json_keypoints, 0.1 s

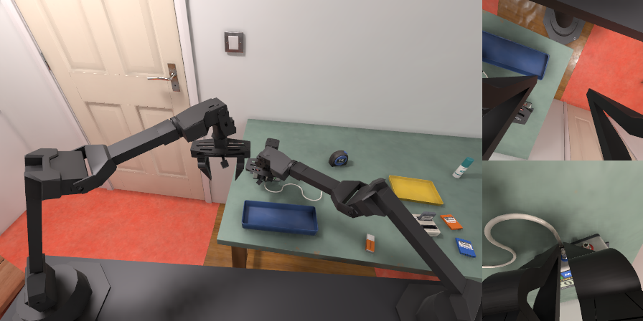R 536 -50 831, 38 -5 -92, 22 98 3, 5. L 340 86 1038, -4 -1 -100, -3 100 -1, 66. Camera -124 5 1514, 74 5 -67, 7 -100 0
{"right": {"points": [490.6, -44.2, 941.9, 533.6, -62.5, 830.7, 539.0, -38.4, 831.5]}, "left": {"points": [344.5, 87.6, 1158.3, 338.8, 128.9, 1037.9, 341.4, 42.9, 1039.0]}}

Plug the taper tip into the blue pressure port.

{"right": {"points": [491.3, -45.2, 941.8, 536.4, -61.7, 831.4, 537.7, -41.7, 830.7]}, "left": {"points": [344.5, 87.4, 1158.2, 338.9, 128.8, 1037.8, 341.5, 42.9, 1038.8]}}
